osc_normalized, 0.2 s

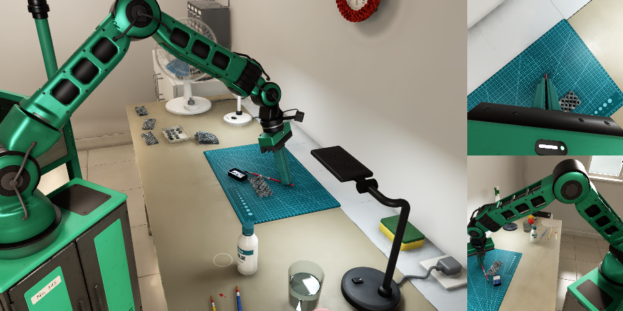R 730 490 20, 29 -1 -96, -4 -100 0, 3. Camera 1055 -487 650, -41 78 -47, 89 46 0

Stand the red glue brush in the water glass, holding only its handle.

[0.000, 0.000, 0.000, 0.000, 0.000, 0.000, 1.00]
